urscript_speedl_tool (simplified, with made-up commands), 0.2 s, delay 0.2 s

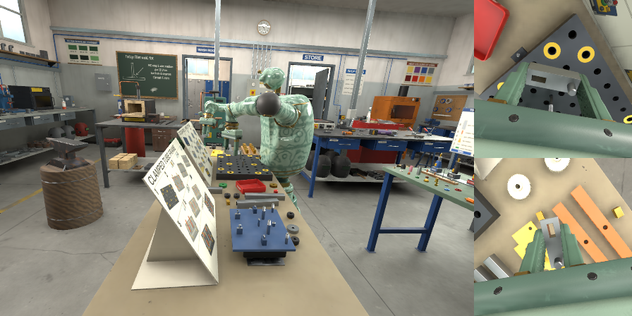R -218 276 1563, -13 94 -30, -91 0 41, 21. L -17 276 1095, 0 100 -1, -67 1 74, 62. Base. Camera 1264, 1 27 96, 100 -5 0

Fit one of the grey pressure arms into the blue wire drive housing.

right: speedl(in_tool([0.000, 0.000, 0.000, 0.00, 0.00, 0.00]), a=5)
right: rq_move(255)
left: speedl(in_tool([0.000, 0.000, 0.000, 0.00, 0.00, 0.00]), a=5)
left: rq_move(133)
set_base([-0.016, 0.097, 0.00])
